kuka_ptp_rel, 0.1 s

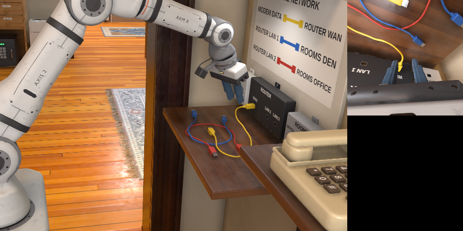R joints -10 30 80 5 46 -12, 734 149 953, 40 12 -91, -33 94 -2, 30. Torso joints 342. Camera 154 -910 1370, 32 87 -38, 94 -32 5

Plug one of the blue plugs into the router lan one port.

PTP_REL {A1 0.57, A2 0.02, A3 -0.02, A4 2.19, A5 1.01, A6 -5.57}
